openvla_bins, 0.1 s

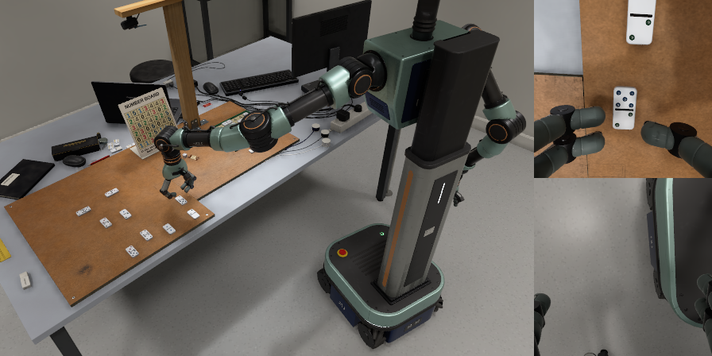R 789 138 1899, 3 77 64, -91 28 -29, 126, tips 0 -75 146, 12 74 147, -12 74 147. L -312 55 1514, 3 77 64, -73 46 -51, 28, tips 0 23 130, 12 -22 131, -12 -22 131. Base. Camera 1793, -3 -77 -64

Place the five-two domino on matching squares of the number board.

128 128 128 128 128 128 255 128 128 128 128 128 128 128 128 128 128 135 133 128 128 128 56 128 128 128 128 128 128 128 128 128 128 128 128
